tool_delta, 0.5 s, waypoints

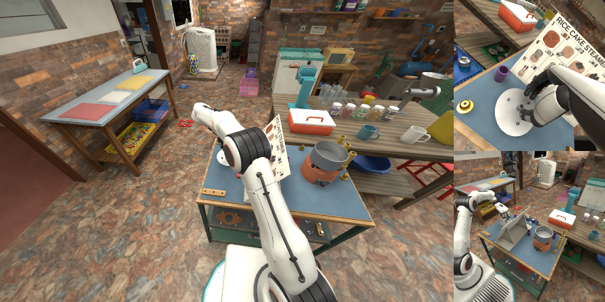R 15 635 662, 0 100 1, 100 0 3, 38, tips 21 37 177, 33 96 178, 9 96 178, -14 57 94, -31 55 85. Base. Camera 730, 0 71 71, 100 0 0

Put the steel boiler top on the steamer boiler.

R497499543501498499480t500512500i500492500m500490500r500500500l501500501 B500500500
